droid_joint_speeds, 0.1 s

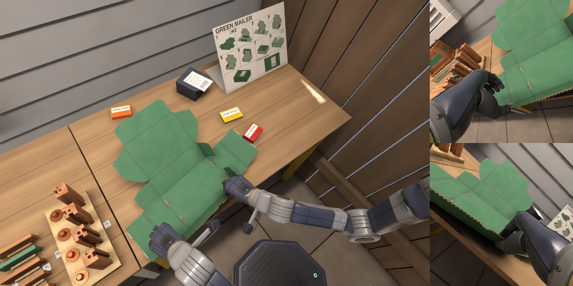R joints -62 13 18 92 -37 -62 42, 472 63 46, 27 3 -96, 96 10 27, 0, tips 13 38 125, 17 50 125, 4 51 123, -13 49 122, -27 50 110. L joints 45 16 -27 111 15 -88 0, 468 303 110, 2 -9 -100, -98 -18 0, 41, tips 15 -19 125, 21 -75 125, 4 -75 125, -13 -75 121, -27 -78 110. Torso joints 621. Base. Camera 330 335 896, 33 -39 -86, -67 -74 7

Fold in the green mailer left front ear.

[0.24, 0.60, 0.14, -0.23, 0.59, -0.74, -0.80, 1.00, 0.000, 0.000, 0.000, 0.000, 0.000, 0.000, 0.000, 0.000, 0.000, 0.000, 0.000, 0.000, 0.000, 0.000, 0.000, 0.00, 0.01, 0.00, -0.02, 0.01, 0.01, 0.00, 0.57, 0.000, 0.000, 0.000, 0.000, 0.000, 0.000, 0.000, 0.000, 0.000, 0.000, 0.000, 0.000, 0.000, 0.000, 0.000, 0.000, 0.000, 0.000, 0.00]
